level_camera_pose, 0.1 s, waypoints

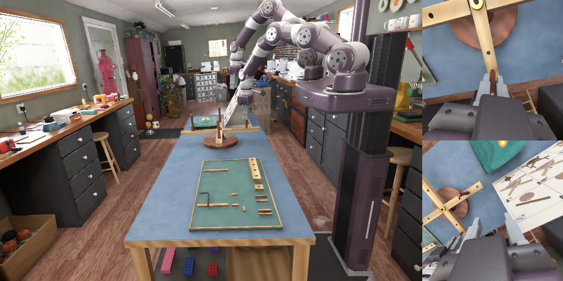R 126 195 1498, -12 99 6, 39 0 92, 51. L 168 336 1272, -3 100 2, 43 0 90, 15. Base. Camera 484, -3 34 94, 100 7 0
R532549624488599506539500592051 L542584568497600502543500590015 B500500500

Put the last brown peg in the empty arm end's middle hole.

R532549624488599505538500592051 L542587568498600502542499591000
